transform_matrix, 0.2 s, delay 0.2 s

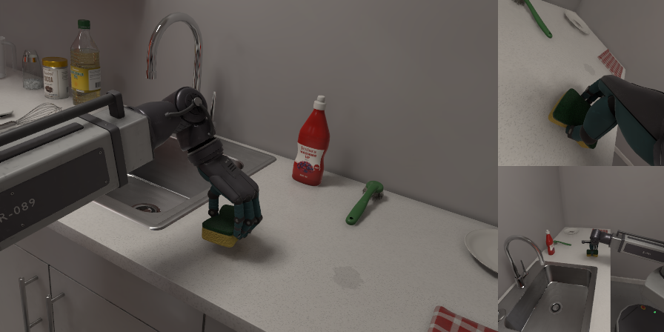R 550 275 954, 0 0 -100, 84 -55 0, 46, tips 17 13 123, 21 75 123, 4 73 124, -12 69 120, -28 69 108. Camera 361 -410 1387, 26 88 -40, 97 -24 11
matrix: 0.548 0.837 -0.002 0.550 0.837 -0.548 -0.001 0.275 -0.002 -0.001 -1.000 0.954; gripper: 0.046; thumb: 0.017 0.013 0.123; index: 0.021 0.075 0.123; middle: 0.004 0.073 0.124; ring: -0.012 0.069 0.120; little: -0.028 0.069 0.108

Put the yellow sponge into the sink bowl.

matrix: 0.219 0.976 0.001 0.525 0.976 -0.219 -0.005 0.345 -0.004 0.002 -1.000 0.985; gripper: 0.031; thumb: 0.015 0.017 0.122; index: 0.021 0.072 0.123; middle: 0.004 0.071 0.123; ring: -0.012 0.066 0.119
